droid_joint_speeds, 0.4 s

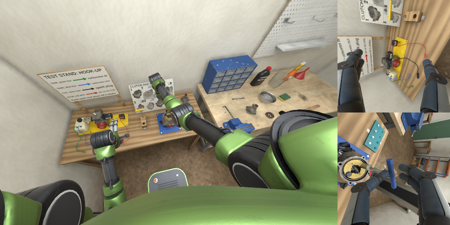R joints -16 46 43 -6 -101 151, 596 -144 1117, -58 -56 -59, -42 -42 81, 22, tips 0 -20 145, 12 19 147, -12 19 147. L joints 4 -18 136 0 -108 0, 447 247 1147, 76 5 -64, -64 -4 -76, 126, tips 0 75 145, 12 -74 147, -12 -74 147. Torso joints 842. Base. Head -12 58. Camera 102 -14 1833, 52 -11 -85, -21 -98 0

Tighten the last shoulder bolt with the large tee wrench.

[-0.30, -0.56, 1.10, -0.25, -0.30, -1.40, 0.83, 0.000, 0.000, 0.000, 0.000, 0.000, 0.000, 0.000, 0.000, 0.000, 0.00, 0.00, 0.00, 0.00, 0.00, 0.00, 0.00, 0.000, 0.000, 0.000, 0.000, 0.000, 0.000, 0.000, 0.000, 0.000, 0.000, 0.000, 0.000, 0.000, 0.00, 0.00]
